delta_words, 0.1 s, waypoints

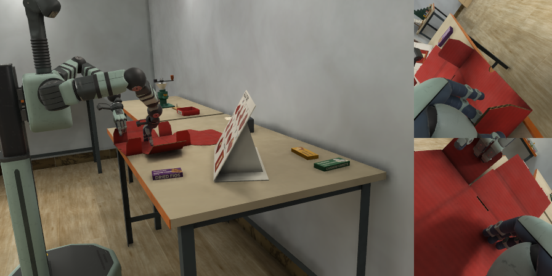R -312 458 1789, -1 100 4, -45 -4 89, 81, tips 13 -12 103, 18 89 104, 4 89 105, -11 90 102. L -464 413 1838, 0 100 0, -45 0 89, 31, tips 12 -23 105, 18 -86 105, 3 -47 106, -10 -47 102. Base. Camera 470, -1 25 97, 100 5 0

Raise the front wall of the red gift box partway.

R left 1 down 12 near 2 tipnear 1t499506502i500499500m498504501r500500500 L right 1 away 1 tipnear 1 ccw 1 close 7t500495500i500499500m500504500r500505500 B500500500
